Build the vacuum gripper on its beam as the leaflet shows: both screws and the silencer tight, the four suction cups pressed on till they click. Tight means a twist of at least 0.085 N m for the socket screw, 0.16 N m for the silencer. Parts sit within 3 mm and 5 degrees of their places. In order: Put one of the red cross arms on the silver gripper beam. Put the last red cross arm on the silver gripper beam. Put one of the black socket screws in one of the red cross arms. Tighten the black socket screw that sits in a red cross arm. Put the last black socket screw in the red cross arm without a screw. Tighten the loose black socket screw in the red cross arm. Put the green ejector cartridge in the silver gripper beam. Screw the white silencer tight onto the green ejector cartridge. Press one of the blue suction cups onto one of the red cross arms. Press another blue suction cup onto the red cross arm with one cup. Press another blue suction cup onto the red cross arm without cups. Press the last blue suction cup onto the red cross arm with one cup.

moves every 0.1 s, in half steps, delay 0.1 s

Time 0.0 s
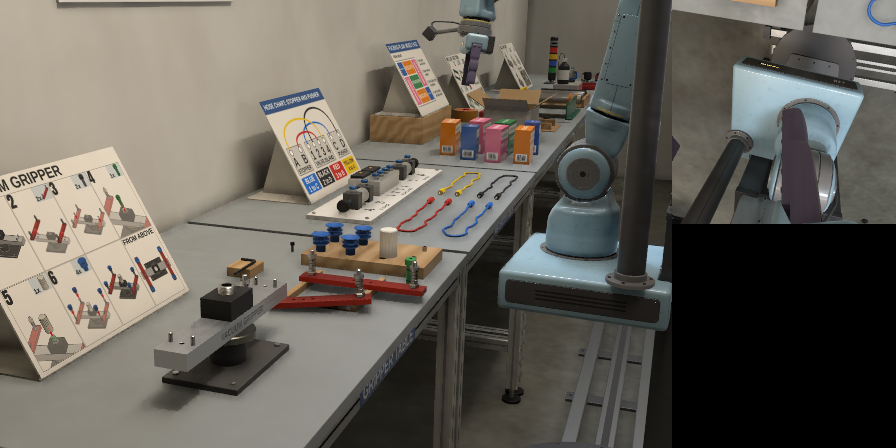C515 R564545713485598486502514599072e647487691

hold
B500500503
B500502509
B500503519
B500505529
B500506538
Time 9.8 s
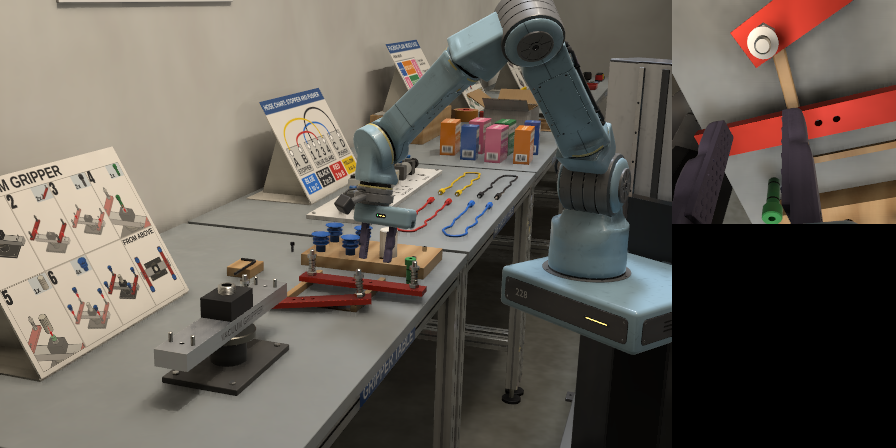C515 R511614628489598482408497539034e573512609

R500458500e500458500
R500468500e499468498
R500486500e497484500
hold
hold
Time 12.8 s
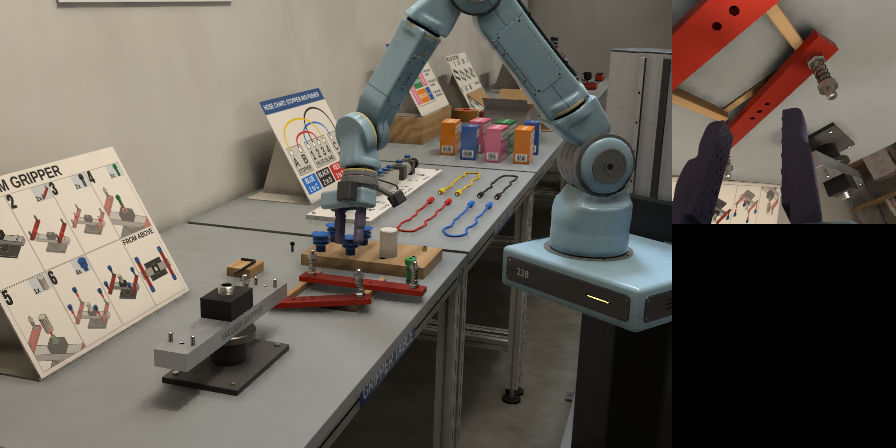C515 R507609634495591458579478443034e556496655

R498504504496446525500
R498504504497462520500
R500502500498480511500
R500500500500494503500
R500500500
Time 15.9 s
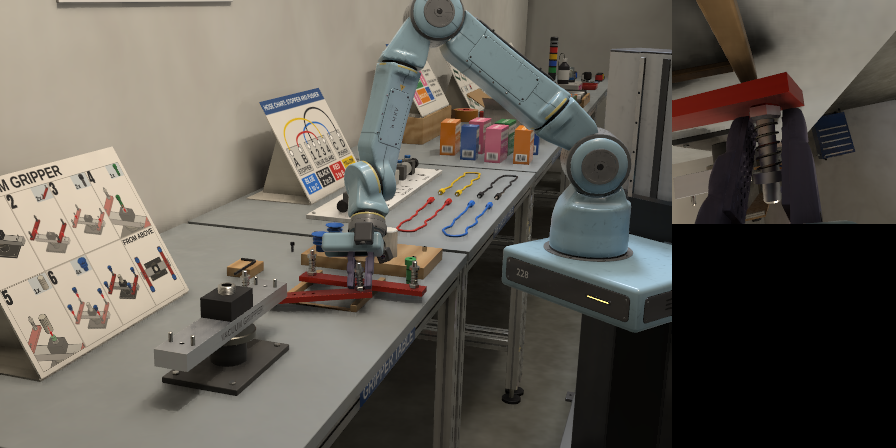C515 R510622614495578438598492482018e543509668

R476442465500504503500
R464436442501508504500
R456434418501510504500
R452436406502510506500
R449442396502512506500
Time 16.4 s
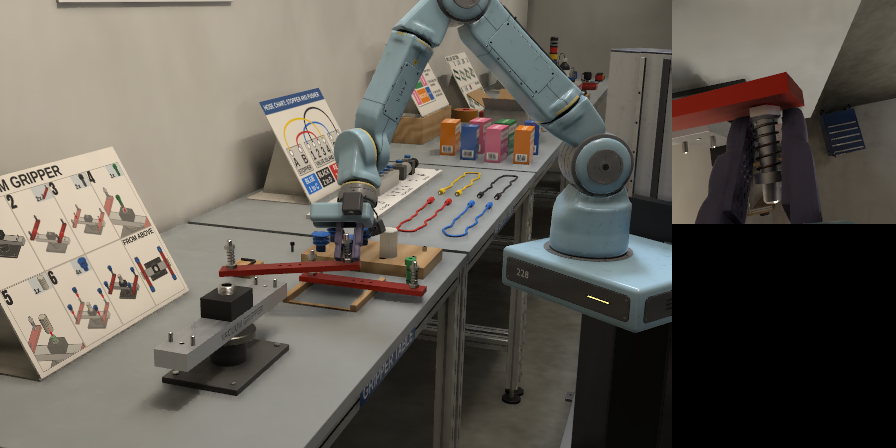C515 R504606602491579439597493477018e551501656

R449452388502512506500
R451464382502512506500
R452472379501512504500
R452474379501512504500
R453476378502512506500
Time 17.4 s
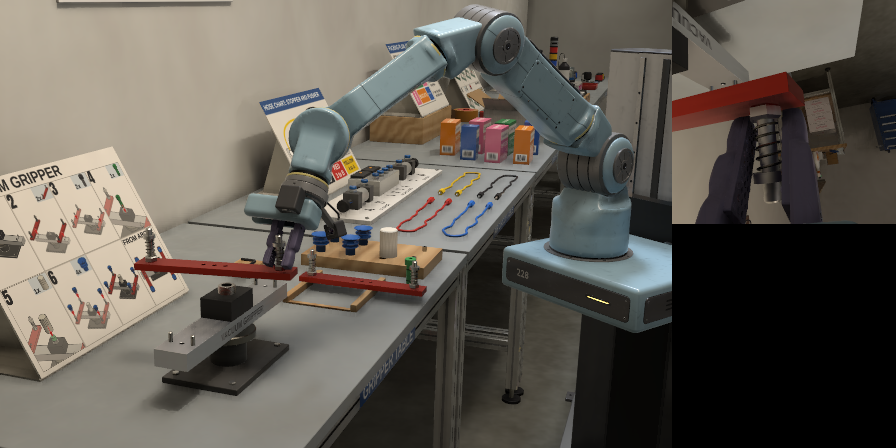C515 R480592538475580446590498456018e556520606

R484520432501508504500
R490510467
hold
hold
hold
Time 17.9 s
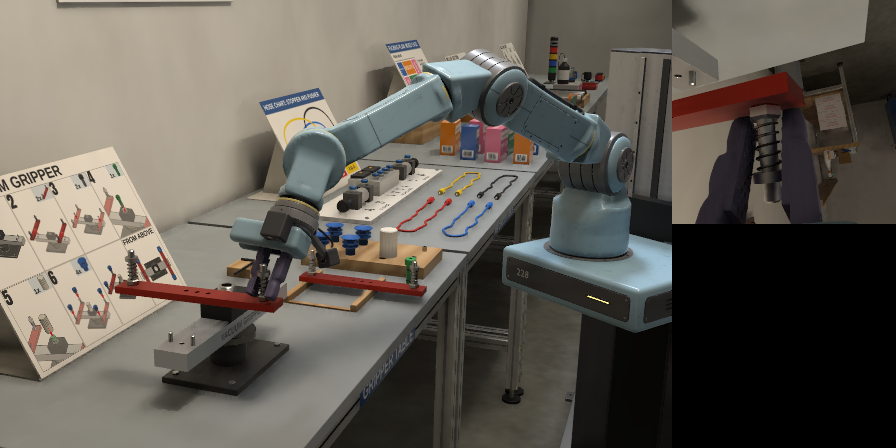C515 R476596523471580447587499451018e556535595

R498500501
hold
R493506488501500504500
R483516460
R480532450499502506500
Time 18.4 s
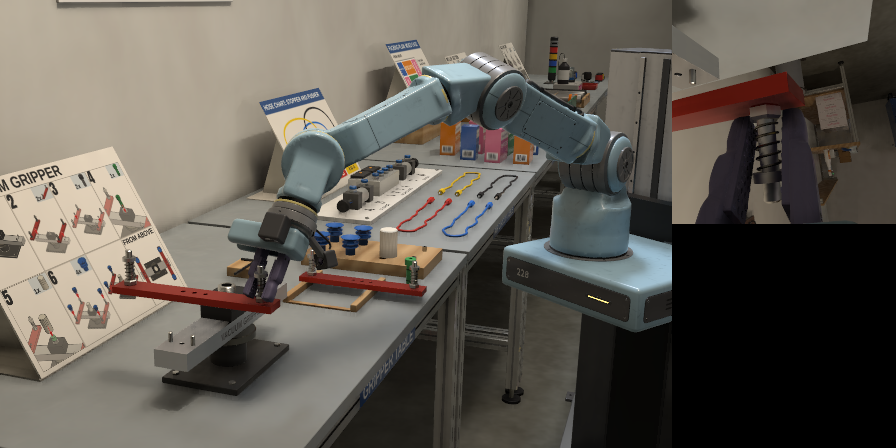C515 R474598519470580447587500451018e554541593

R484544459
R490534477498502504500
hold
hold
hold
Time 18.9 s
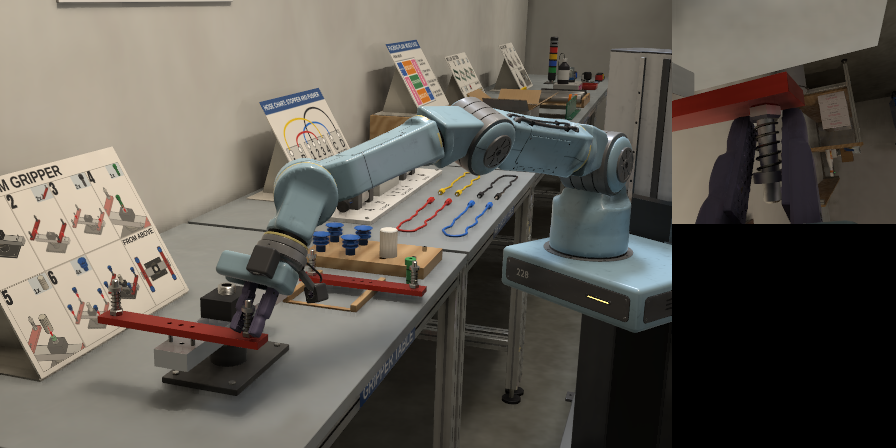C515 R472605513468579447586501450018e551553591

R500500500
hold
hold
R500500500498500501500
R500504500
R500508500
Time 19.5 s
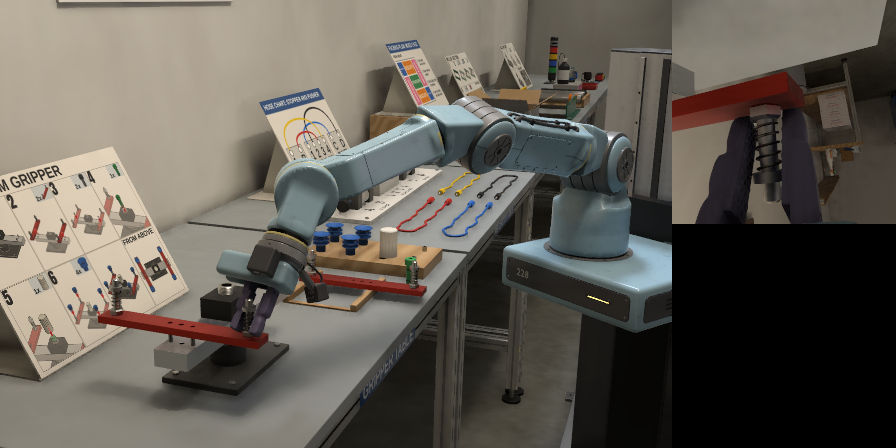C515 R472605513468578446586501450018e551553591

R500510500
R500510500
R500510500500500500500
R500510500
R500510500
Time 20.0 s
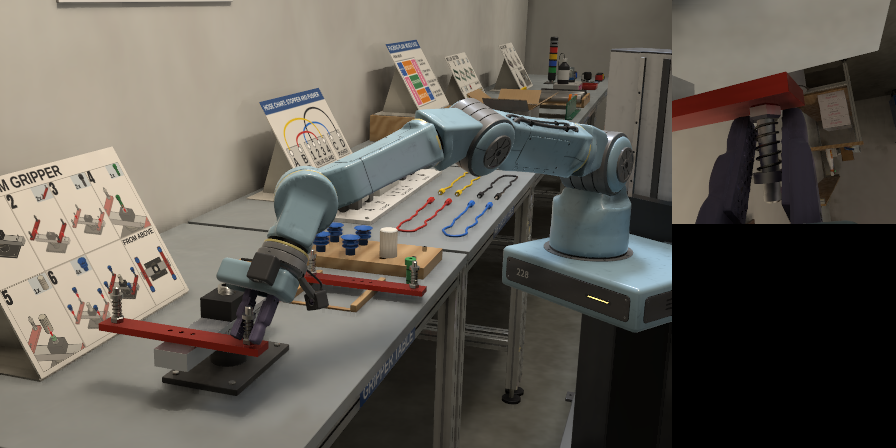C515 R472608513468578446586500450018e551554591

hold
hold
hold
R502502499500500500515
R502502499500500500510
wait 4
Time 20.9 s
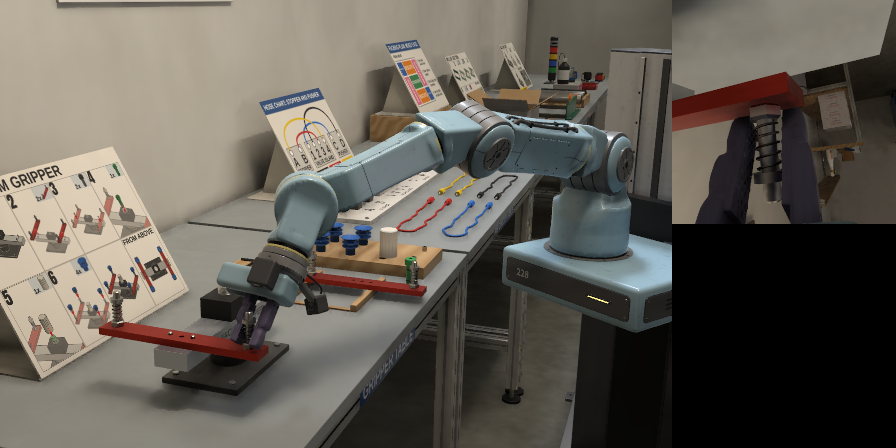C515 R472609513468578446586500450023e551555590

hold
hold
hold
R502500499
hold
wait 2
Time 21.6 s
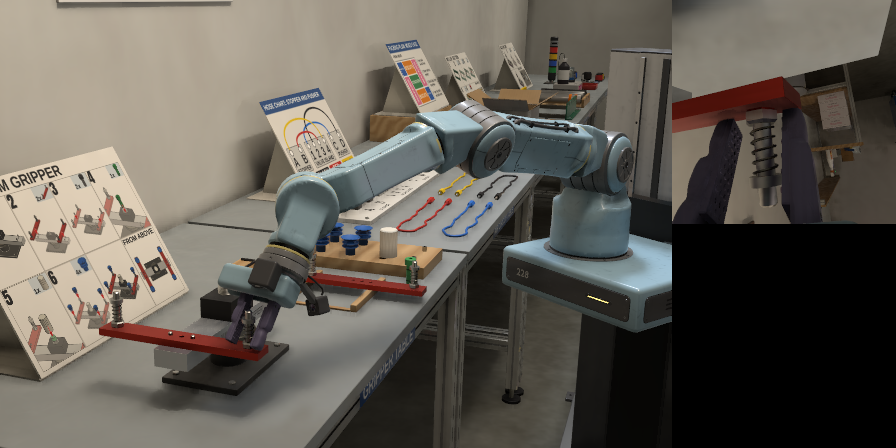C515 R472610513468578446586500450028e551555590

R503474508
R508446514
R510432520
R509440526503498500518
R509450538508494504500
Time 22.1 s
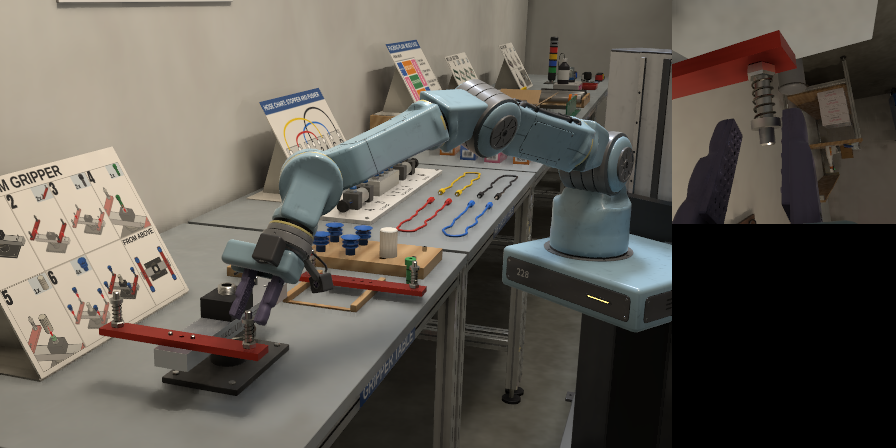C515 R474600516468578446586500450028e553545592

R509462556512488509500
R507482587521478514500
R508496614530472520500
R513504625534468522500
R517508627536464521500e519430546
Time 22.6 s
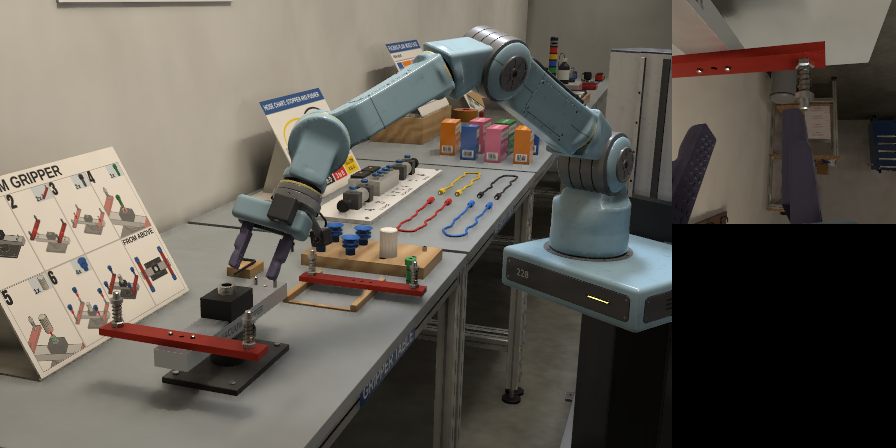C515 R476592535467582454592518465046e558524600

R520514627537464520500e519438546
R525518626539464518500
R529520626538464517500
R532524623538462514500
R534524622540462513500
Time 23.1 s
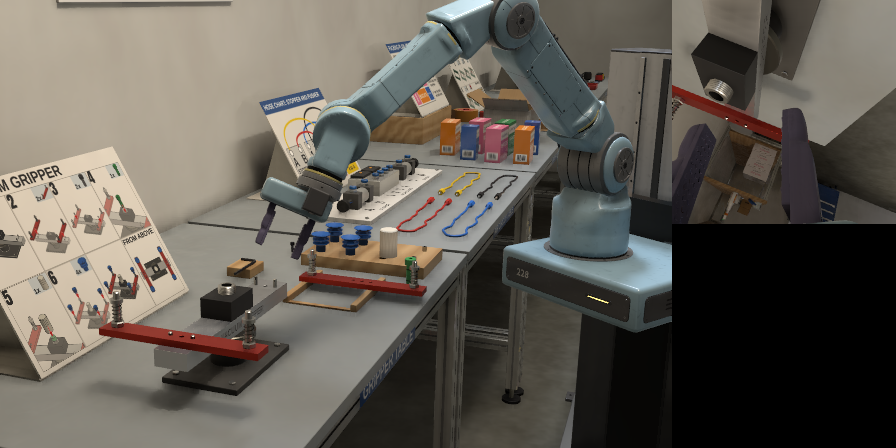C515 R483596570463588471591541507046e563507614

R537526622538462511500
R537524622537464510500
R535524621539464508500
R537526617539462506500
R539530616538462504500
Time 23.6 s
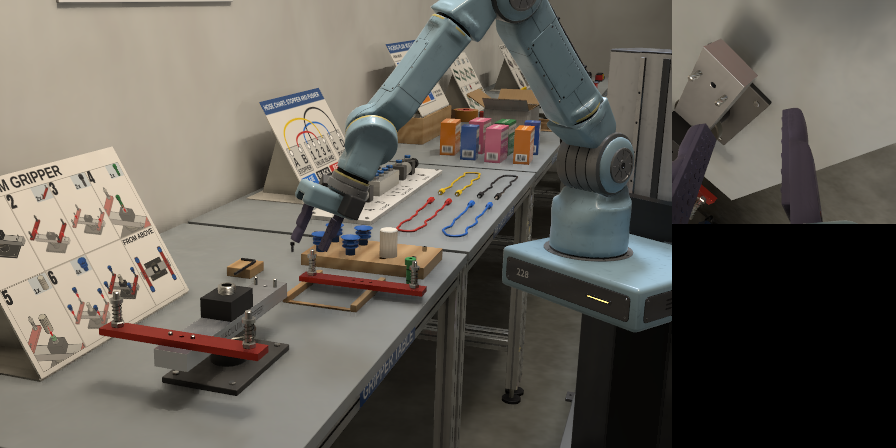C515 R493603603460591490575539553046e566497625

R543534615538464504500
R551538612540462503500
R553540605540464500500
R549540596536466498500
R542532576529474498500e491520474
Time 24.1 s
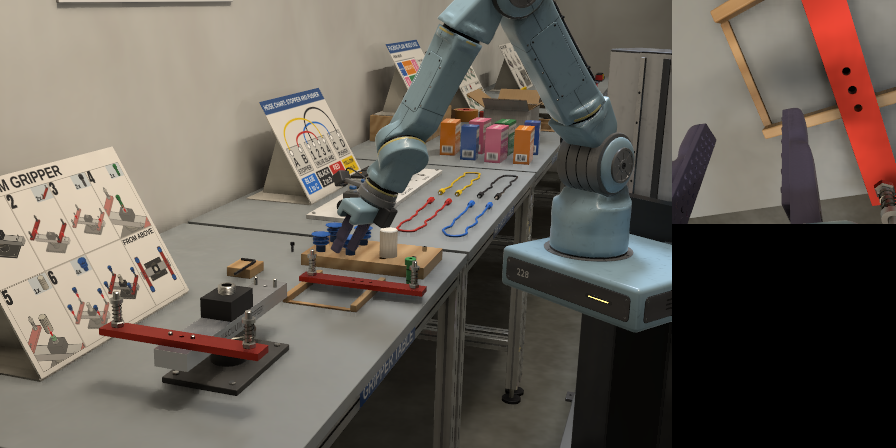C515 R505613634457590508548515586046e568496625

R528520554520482497500
R515510526512490499500
hold
R500502500
hold
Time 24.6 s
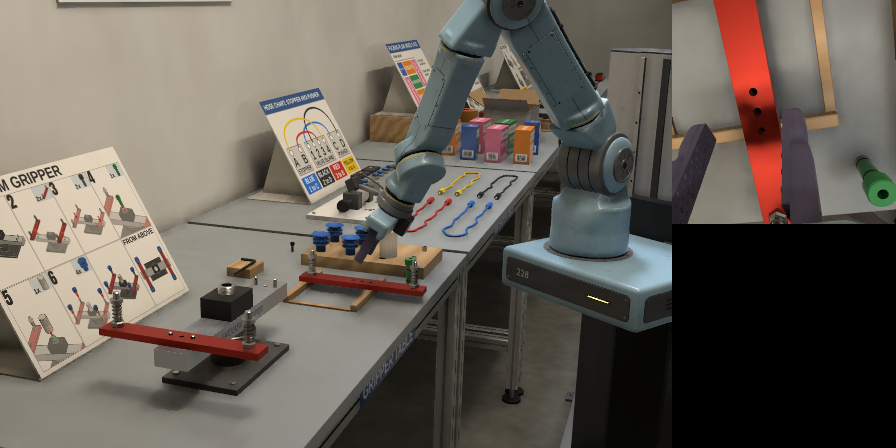C515 R512618646456588516534500594046e566500621

hold
hold
R496528495500502500500
R494554489
R494558489500502500500
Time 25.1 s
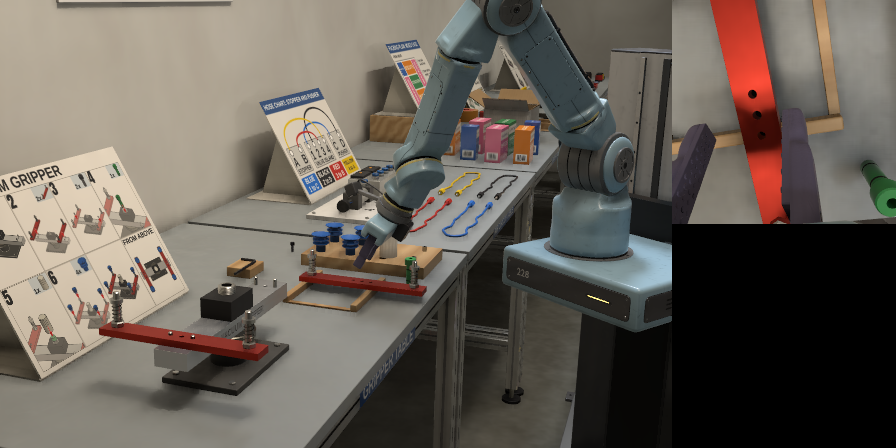C515 R512622646456588516535500594046e564502620

R497546492500502500460
R498526494500500500460
R498510494500500500460
R499500498500500500461
hold
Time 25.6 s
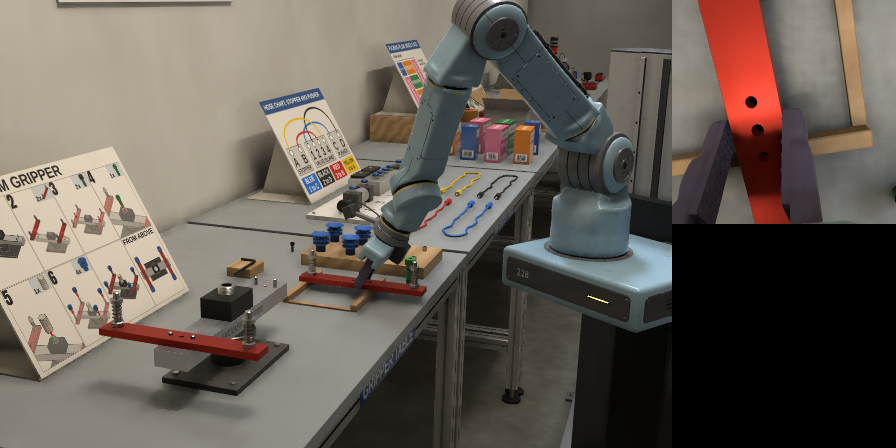C515 R511630644456588517536500593032e558511614

hold
hold
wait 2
R501480502
R502460499
R499450496
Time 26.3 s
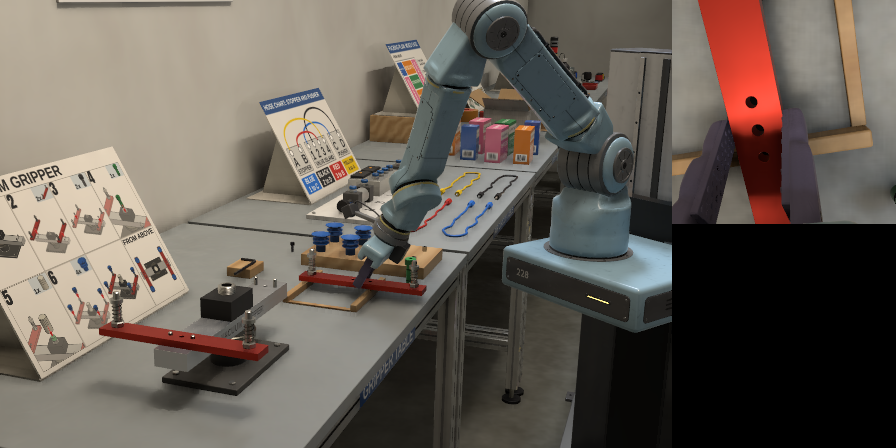C515 R511629644457589517536499593031e559510614

R494450492
R481450482
R469448468
R450448447
R438448427501500502500
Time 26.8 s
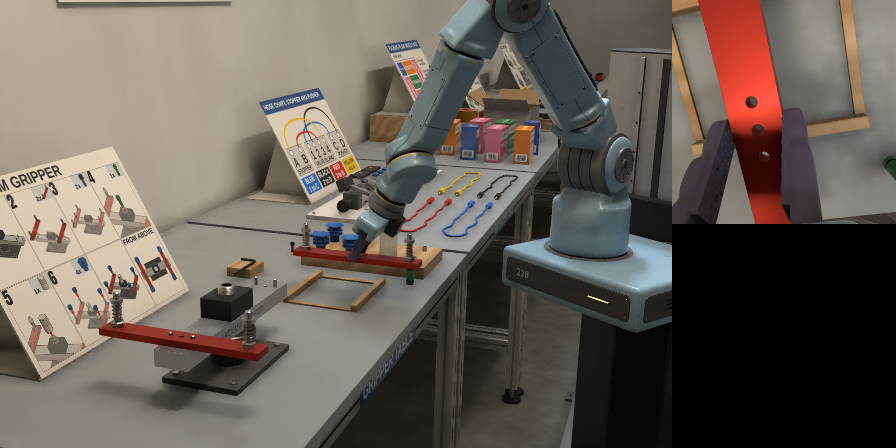C515 R506614638457589517536500593031e569499618

R429458415
R429468411
R433480413500500500500e486532465
R438490414
R452500429501500502500
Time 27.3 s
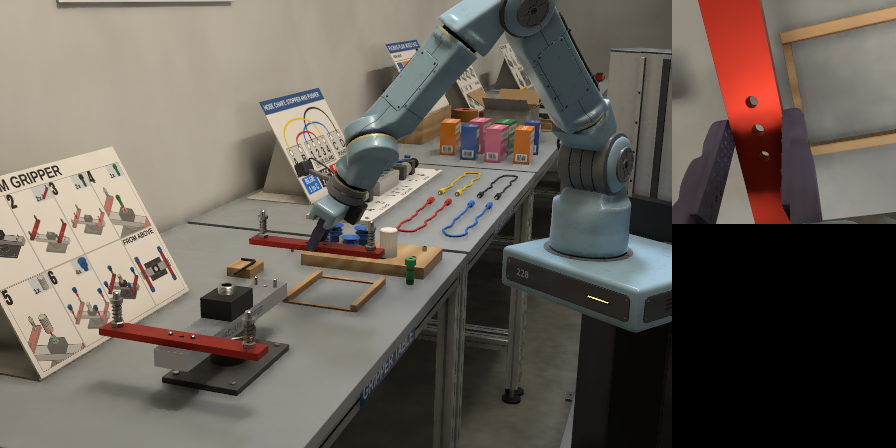C515 R487605615457589518536499593031e567506610

R466506451
R484504475
R495500494
hold
hold
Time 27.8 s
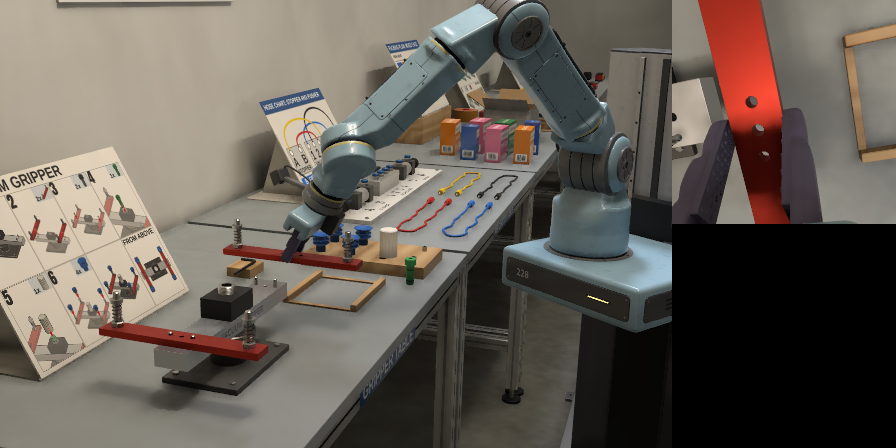C515 R481606606457588518536498593031e565510607

R487500480
R474500459500498500500
R468502447
R468502444
R472504449
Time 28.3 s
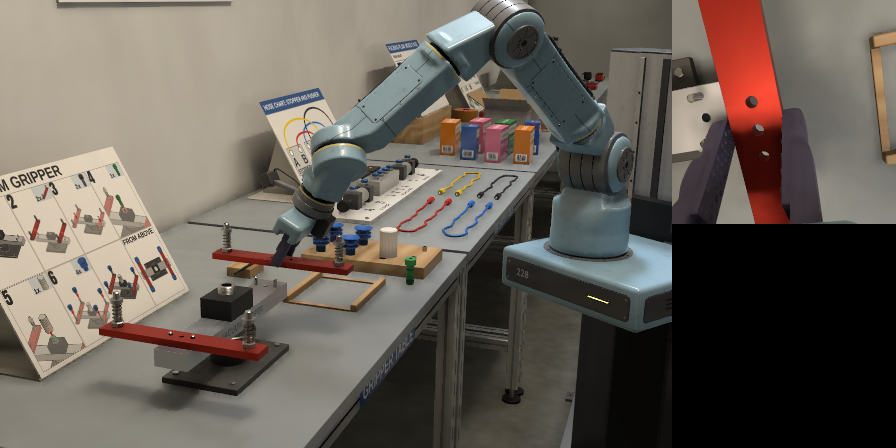C515 R475607597457588518535498593031e562517603

R477506460498498501500
R486504478
hold
hold
R502496499
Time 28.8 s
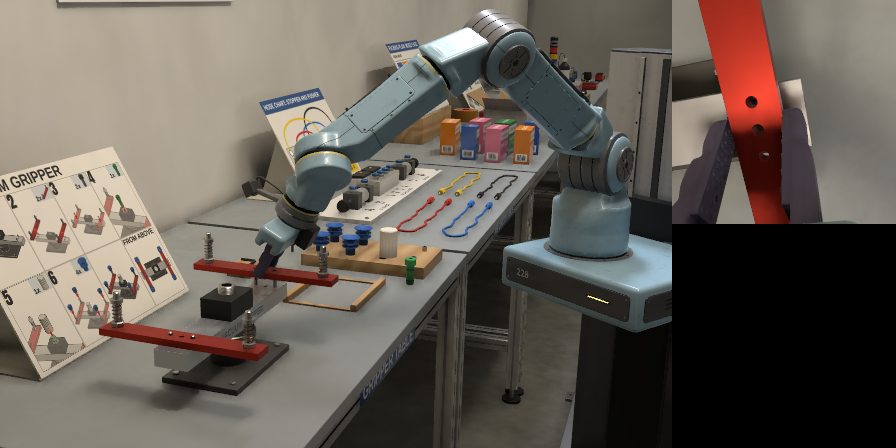C515 R471608590457588517535499594031e559521602

R500498497
R500500497499502498500
R502504499
R500506500
R500510500
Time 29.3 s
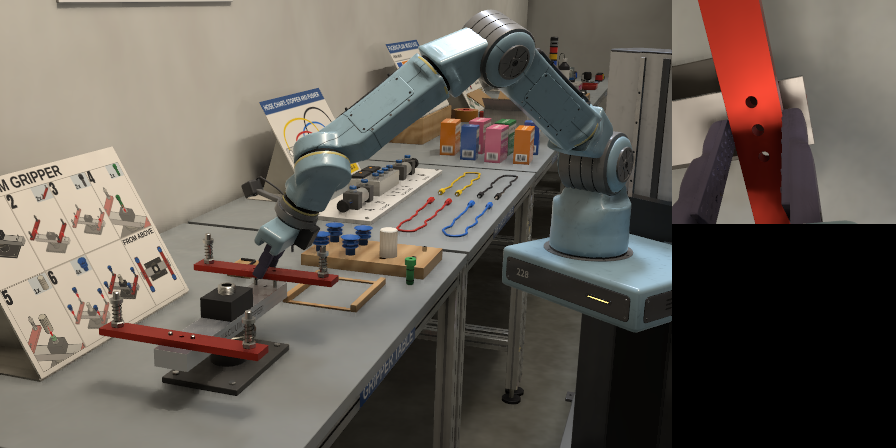C515 R471608590457589517536499593031e559521602

R500510500
R500498500
hold
hold
hold
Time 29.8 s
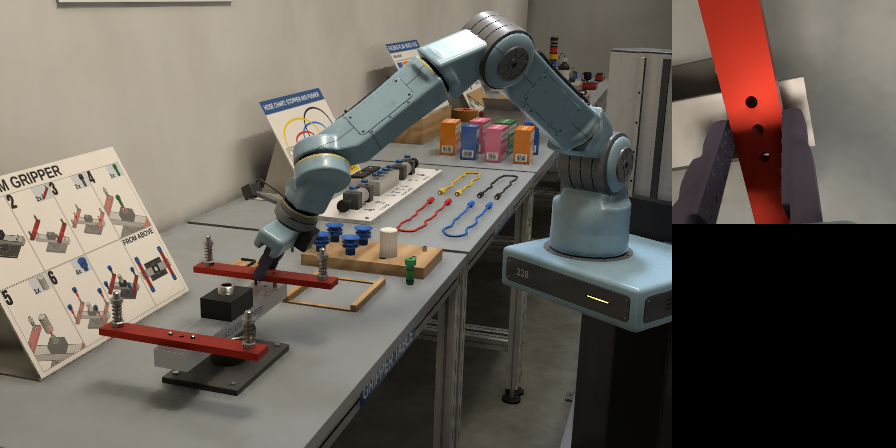C515 R471609589458589517536499593031e559521602

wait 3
R501502502
R501506502
R502510503
R500498500500500500500
hold
R500498500
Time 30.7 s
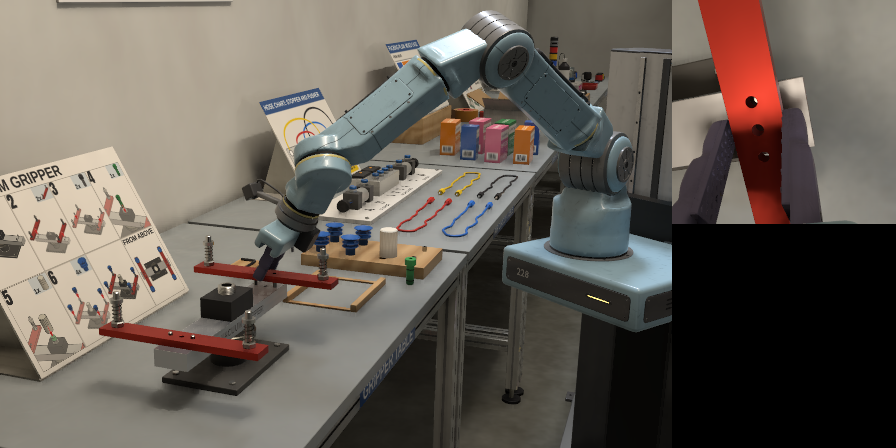C515 R471609590457589517536500593031e559521602

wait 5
R500500500
hold
R500502500
hold
hold
hold
hold
R500502500
hold
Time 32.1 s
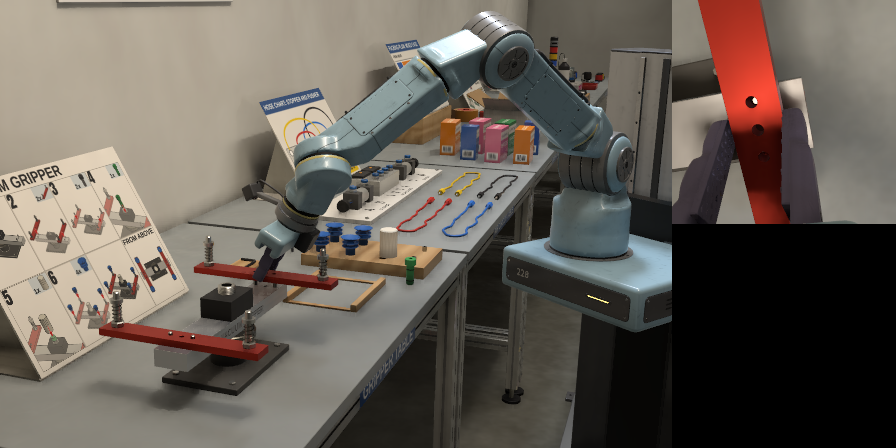C515 R471609590457589517536499593031e559521602

R500500500
R500498500500502500500
hold
R500500500
R500502500
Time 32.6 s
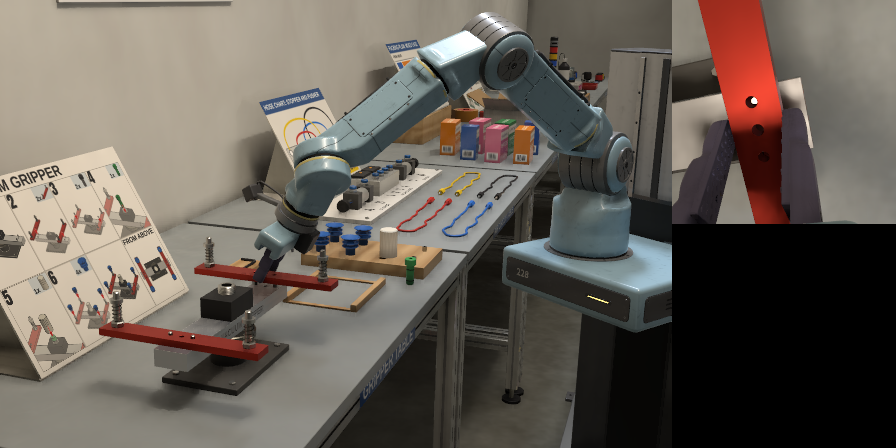C515 R471610590457589518536499593031e559522601

hold
hold
R500500500
R500502500
hold
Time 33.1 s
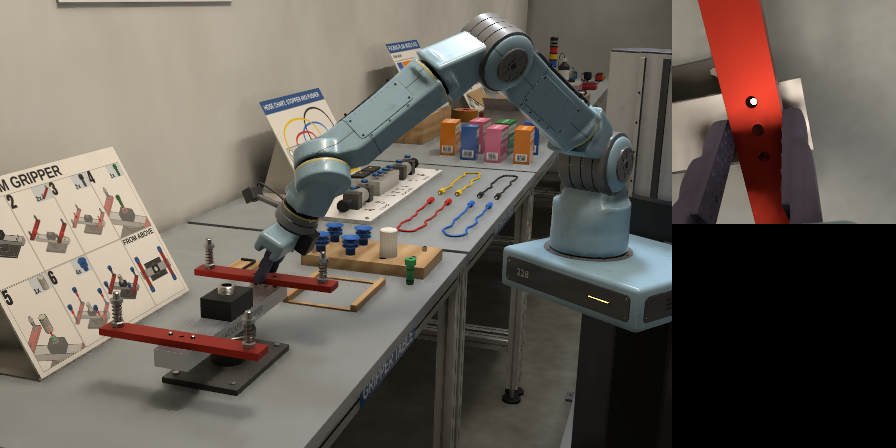C515 R471611590457589517536499593031e558522601

R500502500
hold
R500502500
hold
R500502500
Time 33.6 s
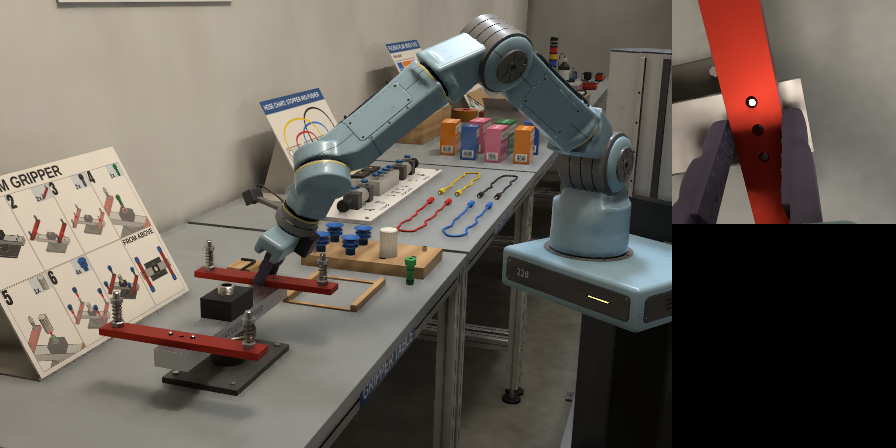C515 R471612590457589517536499593031e558523601

hold
R500502500
hold
R500502500
hold
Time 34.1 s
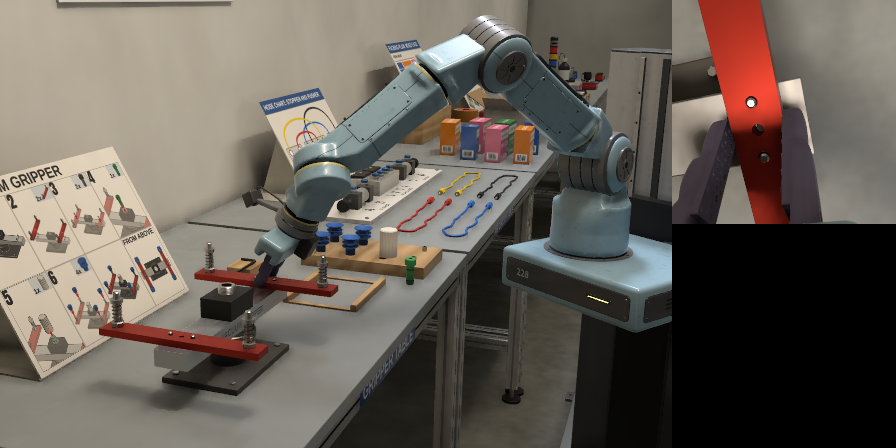C515 R471612590457589517536499593031e558523601

R500502500
hold
R500502500
hold
R500504500
hold
R500502500
R500500500500500500500
hold
R500498500
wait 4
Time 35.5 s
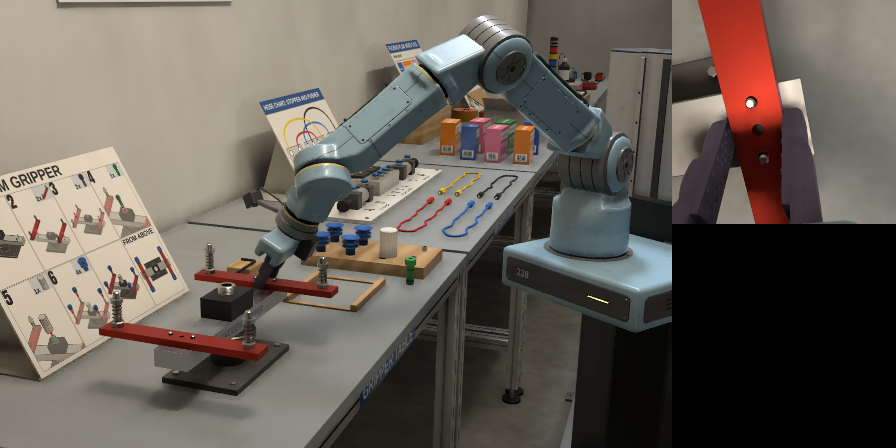C515 R471613590457589517536500593031e558523601

R500500500500500500515
R500500500500500500508
R501500502
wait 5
R501500502
hold
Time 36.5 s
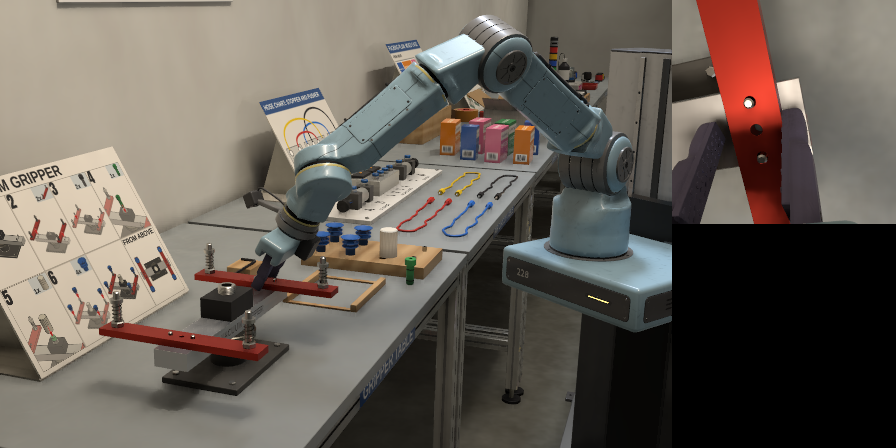C515 R471613590457589517536500593040e558523601

hold
hold
R504474499
R508450507500504500482
R504454539500516497500
R495476574501528492500
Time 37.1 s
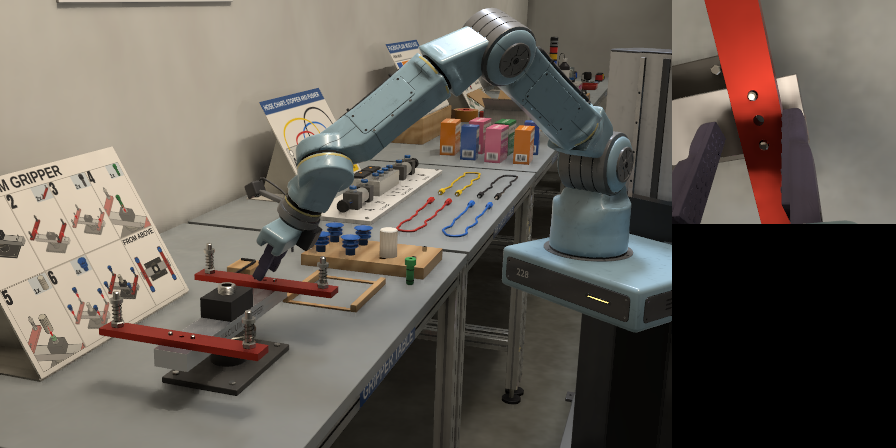C515 R472607591457589517537500593037e560519602

R489490606503540490500
R489496626504546492500
R492502633507550492500e470512523
R498508634508550494500e468520517
R503514630510550497500
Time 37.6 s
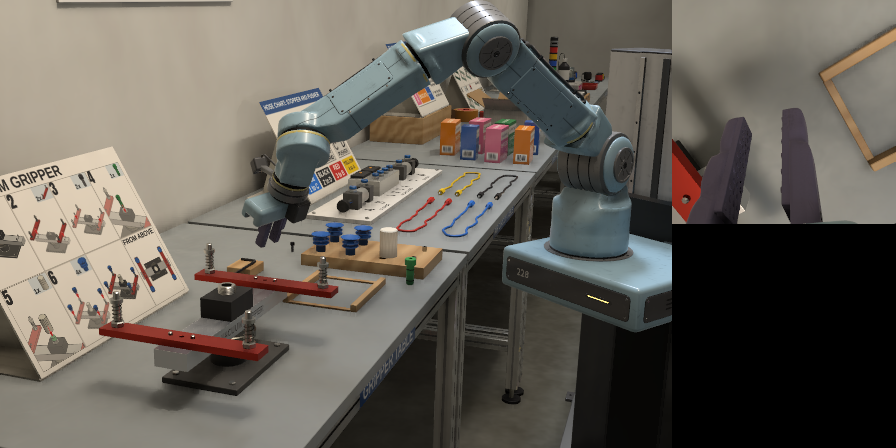C515 R470604620474591533569493572022e554518610

R505518636514550499500
R506518635517550500500
R508518631517548502500
R508518631519546506500
R510520630522544506500e458556517
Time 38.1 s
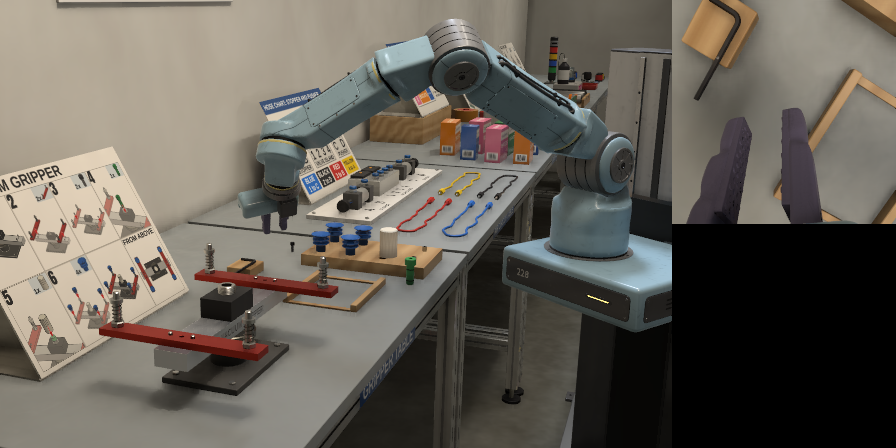C515 R472609660497584554595486527022e542529617

R513524628525544506500e456564518
R517528627527544510500e456570521
R521532624528540511500e458574521
R525536616528536511500e461576524
R519530593523528510500e470564523
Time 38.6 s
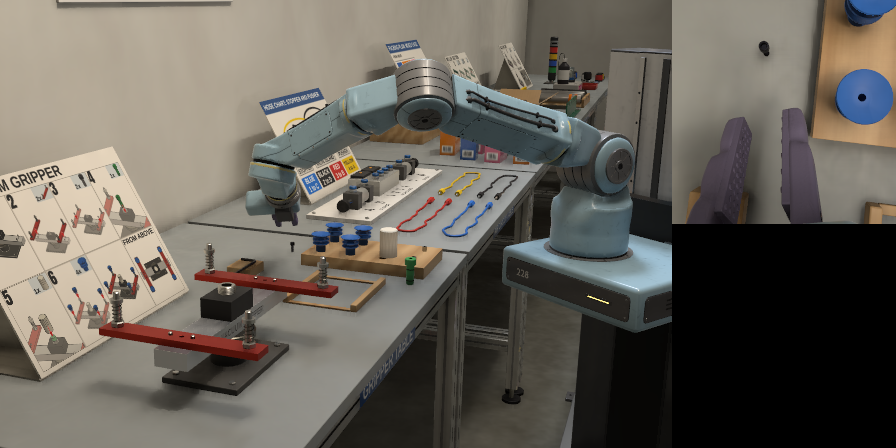C515 R476617695517570570598493484022e530548623

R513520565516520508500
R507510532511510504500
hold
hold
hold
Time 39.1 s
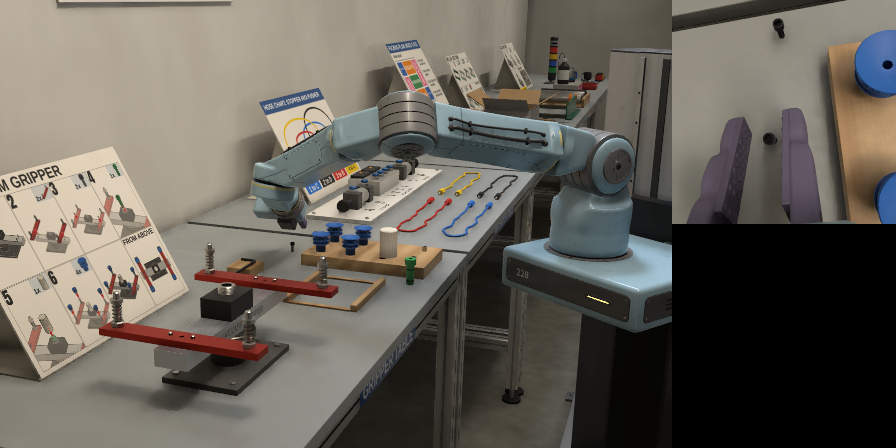C515 R479621707523563574596500471022e527554626

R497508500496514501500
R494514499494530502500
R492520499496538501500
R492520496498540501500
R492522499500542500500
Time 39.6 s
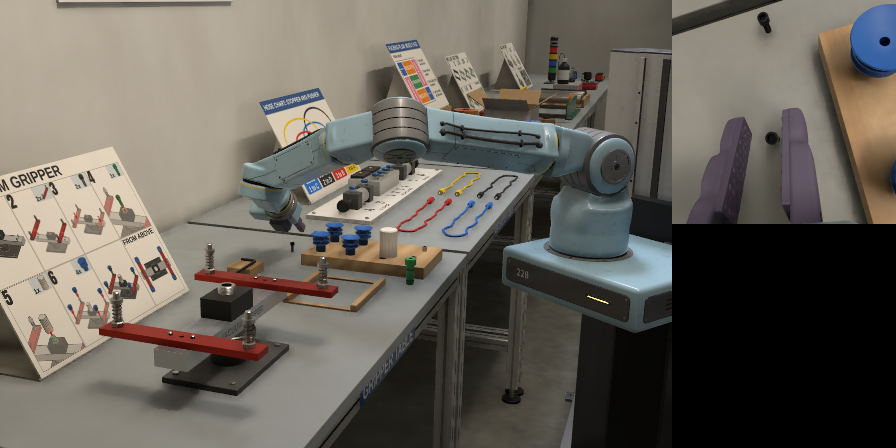C515 R478623707535565567589500454022e524559633

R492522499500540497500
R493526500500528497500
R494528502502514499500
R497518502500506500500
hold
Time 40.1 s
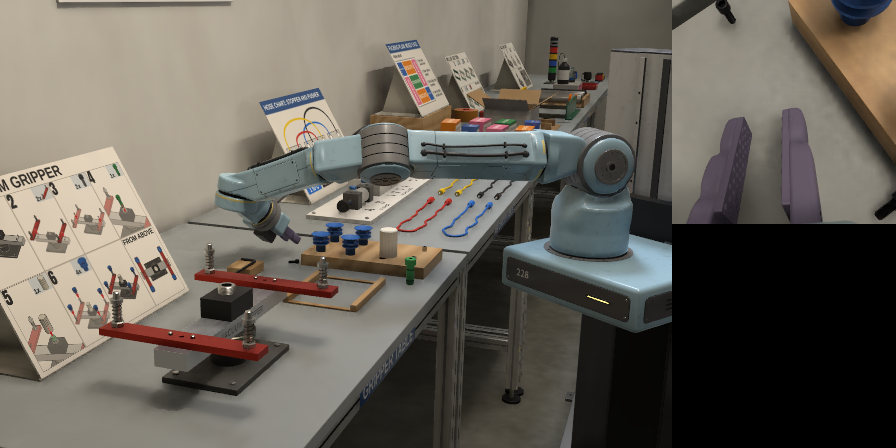C515 R476630707555564554571499430022e519572649

hold
hold
R501478512500494500500
R506456528500488500500e504466482
R518450561503478500500e508454474
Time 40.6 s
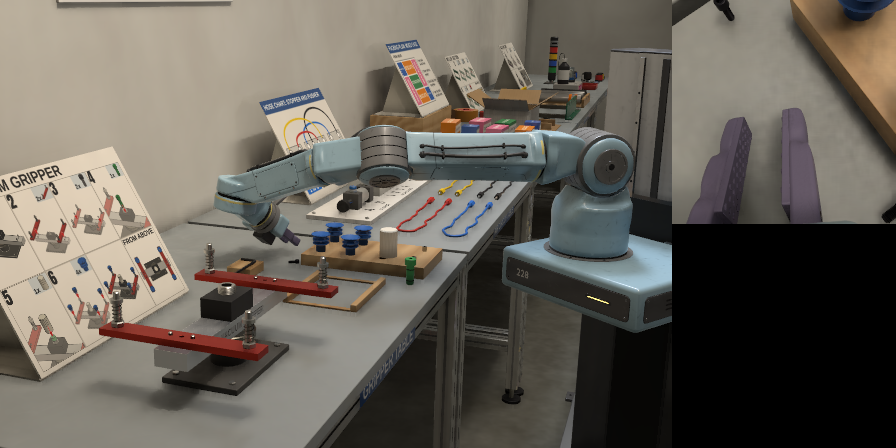C515 R476627709553564555573499432022e519569647

R531462592503470500500e507452480
R532480586502472499500
R525496566502478499500
R514504535502488499500
hold
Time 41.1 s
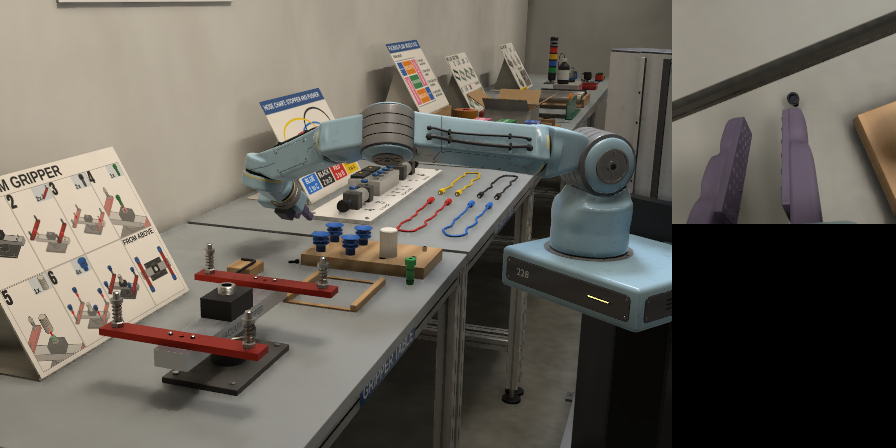C515 R483621728540563567586499449022e520560645

R500500500
hold
R503500500
R516498501500502500500
R530496500501504502500
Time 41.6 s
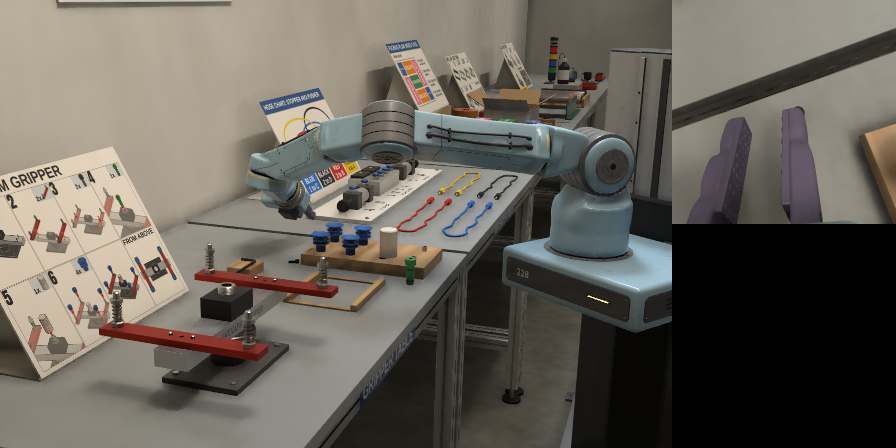C515 R483621728540563567586500449022e521560644

R534498502501504502500
R528504501500504500500
R517504500
hold
hold
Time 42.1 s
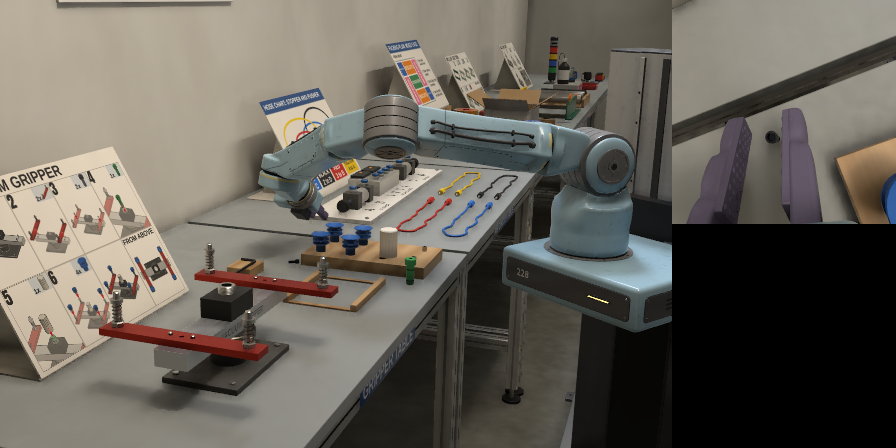C515 R490622728541563566585500447022e522557641

hold
R497506502498490501500
R494510505497480500500
R494510505497478500500
R494512505498478501500
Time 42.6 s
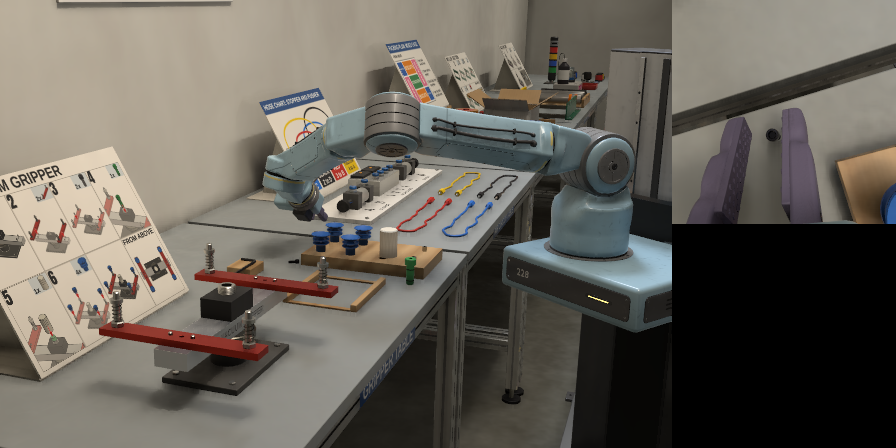C515 R489623729534564569590500456022e522556640

R494512505498476501500
R494510505500476500500
R495510504500482500500e502506486
R497512502500488500500e502508489
R497512502e499508498
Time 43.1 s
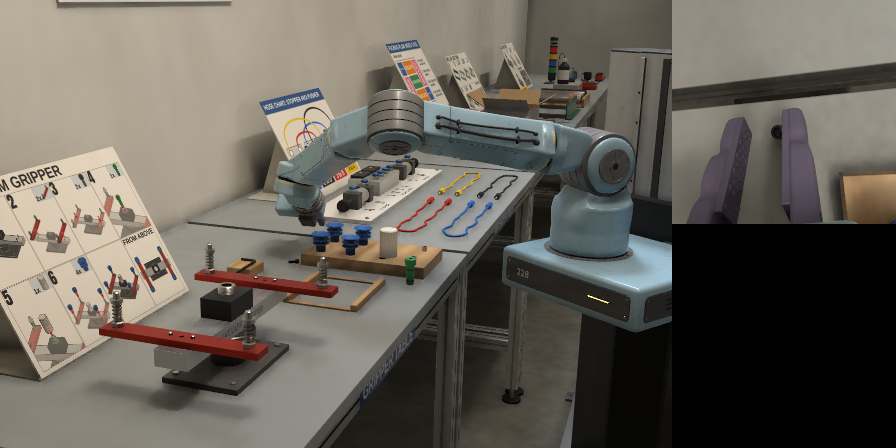C515 R488626730521564574596500473022e523555637

R498510501500498500500e498506501
R498512501
R498514501
R498514501
R500514500
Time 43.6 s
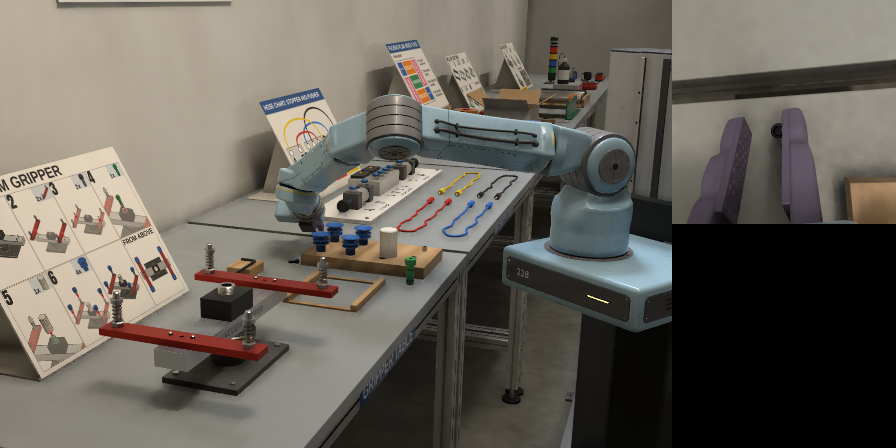C515 R487629731520564574597500475022e523557637

R500508500
hold
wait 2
R499500498500500500478
hold
hold
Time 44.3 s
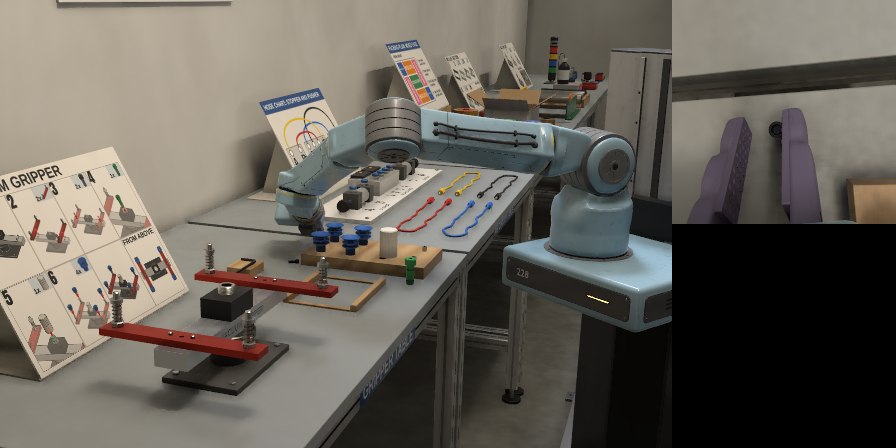C515 R487631731520564574597500474020e522559638

hold
hold
hold
hold
hold
R500478500
